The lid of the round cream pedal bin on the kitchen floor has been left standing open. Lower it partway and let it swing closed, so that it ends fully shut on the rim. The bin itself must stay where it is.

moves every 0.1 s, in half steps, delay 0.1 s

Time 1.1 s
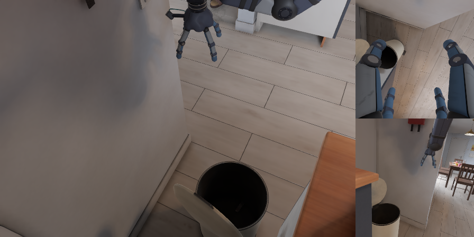C554 R503685455499600500584501554150t500414647i586500647m500586647r414500647e566642440

hold
R502500484502496504500
R502502458504488512500
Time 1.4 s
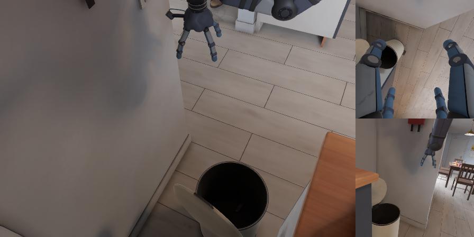C554 R503685455499600500584501554150t500414647i586500647m500586647r414500647e566642440

R507506434504480520500
R507508420506476524500
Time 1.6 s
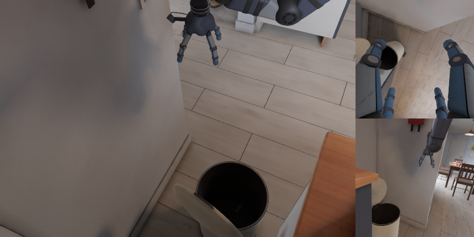C554 R503686449493600502580505559150t500414647i586500647m500586647r414500647e569645438

R509510414506474526500
R509510414504474526500
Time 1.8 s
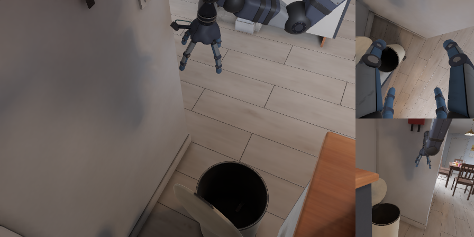C554 R504687439483598503574510567150t500414647i586500647m500586647r414500647e575650433

R509512414502472526500
R507512414500472526500
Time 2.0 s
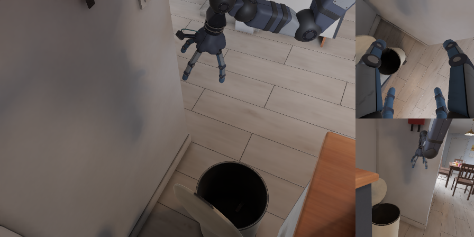C554 R505688430473596503565516574150t500414647i586500647m500586647r414500647e581654429

R509514416500474526500
R509514414498474528500
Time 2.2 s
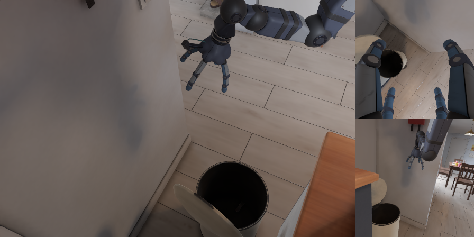C554 R505689420463593499555522581150t500414647i586500647m500586647r414500647e588657426

R509514412496474528500
R507516414494474526500
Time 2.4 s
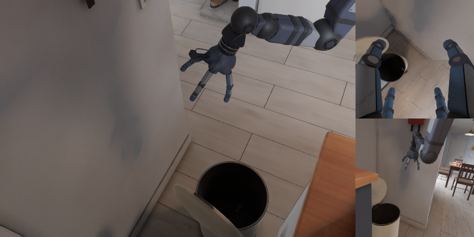C554 R506690411454589495544528586150t500414647i586500647m500586647r414500647e594660425

R505518416492476526500
R507518416490476524500
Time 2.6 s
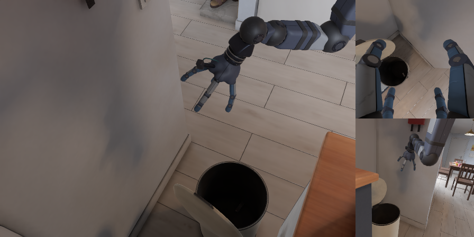C554 R506692401447584488532533589150t500414647i586500647m500586647r414500647e600661424

R509520416490476524500
R509522412488476524500
